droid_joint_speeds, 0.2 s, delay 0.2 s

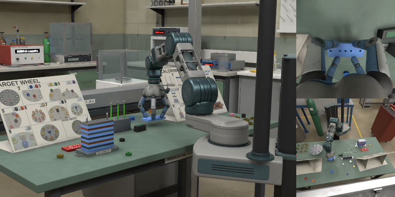R joints 36 14 38 80 0 62 -65, 488 -454 911, 0 0 -100, 97 26 0, 59, tips 0 -39 157, 39 0 157, 0 39 157, -39 0 156. Torso joints 581. Base. Camera -112 1550 1342, 30 -94 -16, -95 -30 1

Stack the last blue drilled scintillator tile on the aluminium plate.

[-0.30, 0.06, -0.84, 0.73, 0.00, 0.11, 0.24, 0.72, 0.000, 0.000, 0.000, 0.000, 0.000, 0.000, 0.000, 0.000, 0.000, 0.000, 0.000, 0.000, 0.000, 0.000, 0.000, 0.00]
